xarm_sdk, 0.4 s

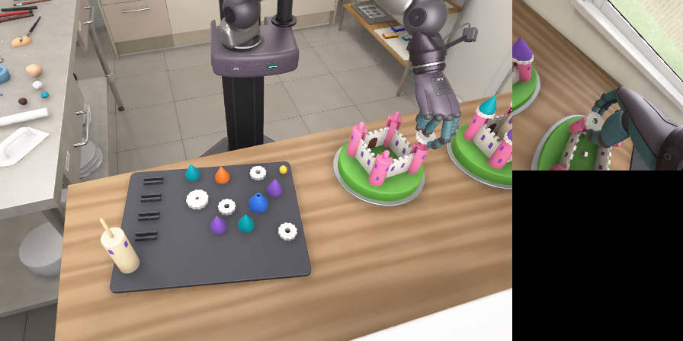R 617 365 155, 0 0 -100, 98 21 0, 34, tips 15 20 125, 24 69 126, 7 70 125, -10 42 57, -22 41 51. Camera 1131 -51 678, -65 5 -76, 9 100 -1
arm.set_servo_cartesian([617.1, 364.7, 154.9, -179.9, 0.0, 102.1])
arm.set_gripper_position(304)
arm.move_thumb(15.3, 19.9, 124.8)
arm.move_index(23.8, 68.7, 125.5)
arm.move_middle(6.7, 69.8, 125.5)
arm.move_ring(-10.4, 41.9, 56.8)
arm.move_little(-21.7, 41.2, 51.5)

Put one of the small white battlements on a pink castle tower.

arm.set_servo_cartesian([617.1, 364.3, 132.2, -179.9, 0.0, 102.2])
arm.set_gripper_position(168)
arm.move_thumb(16.0, 29.4, 123.5)
arm.move_index(23.4, 64.1, 124.6)
arm.move_middle(6.3, 64.4, 123.4)
arm.move_ring(-10.7, 42.2, 56.6)
arm.move_little(-21.1, 40.8, 51.7)
